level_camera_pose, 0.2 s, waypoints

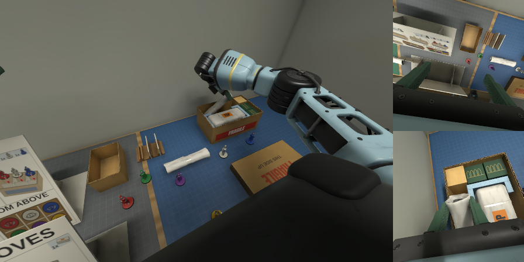R 155 351 592, 57 78 25, 41 0 -91, 41. L -379 78 191, 0 100 0, 90 0 44, 110. Base. Head -26 46. Camera 504, 0 72 70, 100 0 0
R539588398557578525541500409041 L405519298500600500590500544110 B500500500 E500500

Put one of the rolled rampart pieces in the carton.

R539592398557578525541500409031
